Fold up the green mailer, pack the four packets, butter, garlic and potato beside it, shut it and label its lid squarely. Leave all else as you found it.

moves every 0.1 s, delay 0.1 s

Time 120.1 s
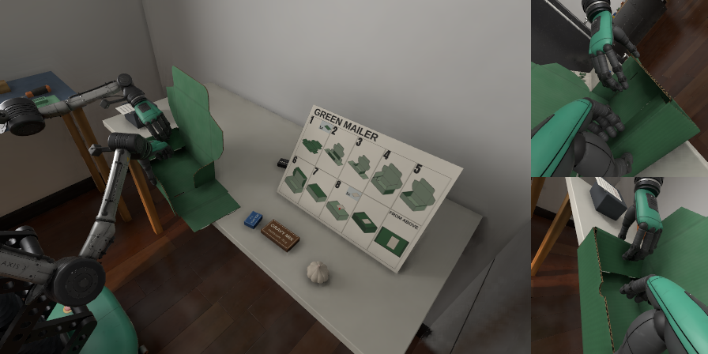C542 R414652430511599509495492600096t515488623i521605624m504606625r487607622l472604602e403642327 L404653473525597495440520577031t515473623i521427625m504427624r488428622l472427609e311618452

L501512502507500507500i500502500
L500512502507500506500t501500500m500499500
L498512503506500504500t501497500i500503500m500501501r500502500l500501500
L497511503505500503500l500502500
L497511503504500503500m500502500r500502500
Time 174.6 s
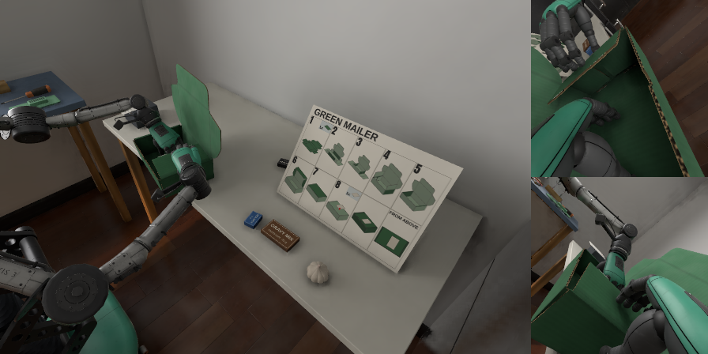C542 R437649428487581557455444569061t515508624i521583625m504586625r488586622l472584609e420624312 L416665458508599507426501567096t515512623i521400625m504393625r487394621l472395602e319621445

Rt501522498i500488500m500494499 Li502509502
Rt502530495i500483499m500491499
Rt500494500i501500500m500499500
Rt499485501i500506500
Rt499482501i500509500
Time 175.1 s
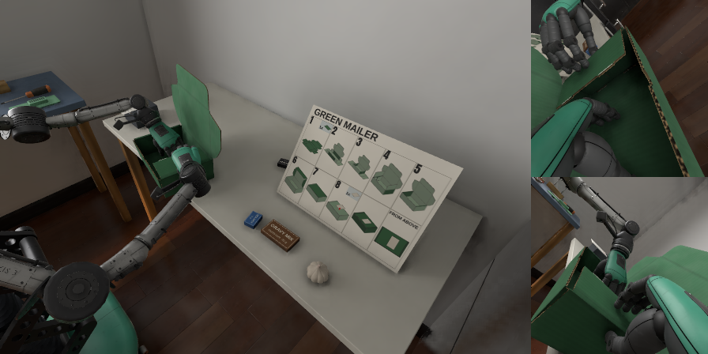C542 R437649428488581557455444570042t515521624i521577625m504580625r488583622l472584609e420624311 L416665458508599507426501567096t515512623i521400626m504394625r487394621l472395602e319621445

Rt500493500i500505500
Rt501500500
Rt500502500
Rt500502500
Ri500499500
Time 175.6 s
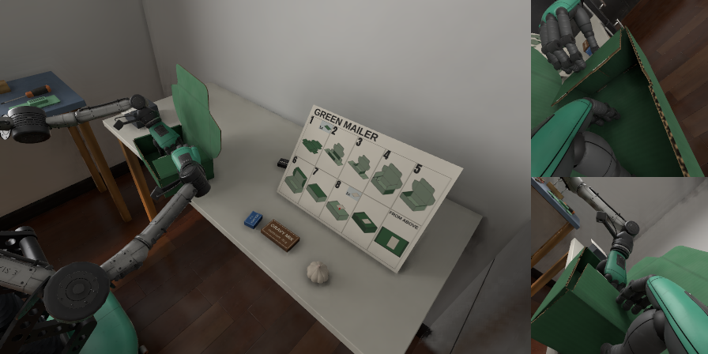C542 R437649428488581557455444570056t515511624i521584625m504582625r488583622l472584609e420624311 L416665458508599507426502567096t515512623i521400626m504394625r487394621l472395602e319621445

hold
Ri501498500
hold
Ri501497500 Lm502503501
Ri500497500
hold
Ri500496500
hold
Ri500496500
Ri500496500
hold
Ri500496500
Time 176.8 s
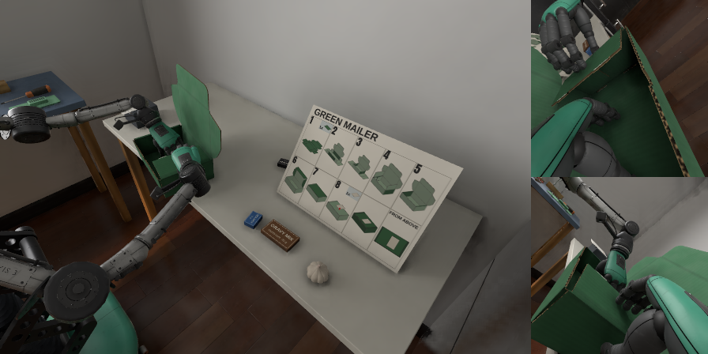C542 R437649428488581557455444570056t515511624i521583625m504582625r488583622l472584609e420624311 L416665458508599507426501567096t515512623i521400626m504394625r487394621l472395602e319621445

Ri500496500
hold
Ri500496500 Lm503503501
hold
hold
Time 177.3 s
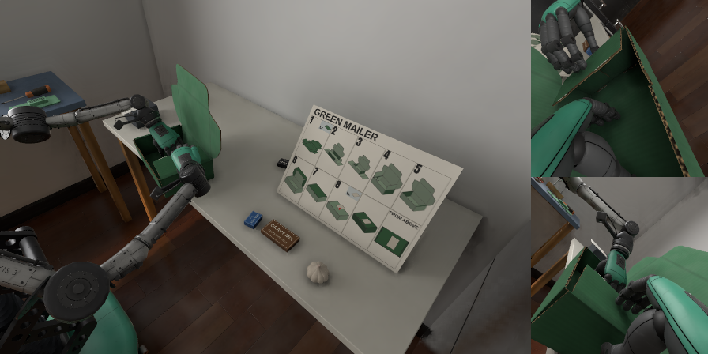C542 R437649428488581557455444570055t515511624i521582625m504582625r488583622l472584609e420624311 L416665458508599507426501567096t515512623i521400626m504394625r487394621l472395602e319621445

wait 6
Li501509502
hold
Ri501497499
hold
hold
Ri500498500
hold
Ri500499500
hold
Ri500499501
hold
